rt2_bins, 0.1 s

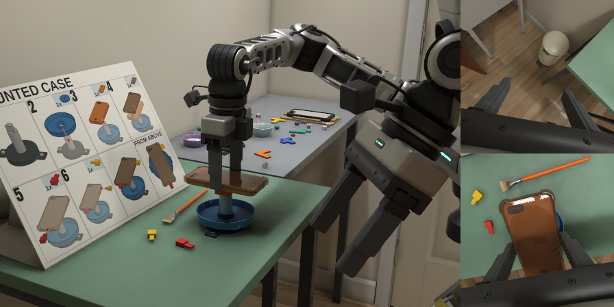R 468 -97 899, 0 0 -100, -47 -88 0, 70. L 371 351 1000, 53 5 -85, 9 -100 0, 82. Base. Camera 504 858 1265, -4 -95 -32, -100 4 2

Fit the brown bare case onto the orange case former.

0 128 128 128 127 128 128 53 128 128 128 128 128 128 64 128 128 128
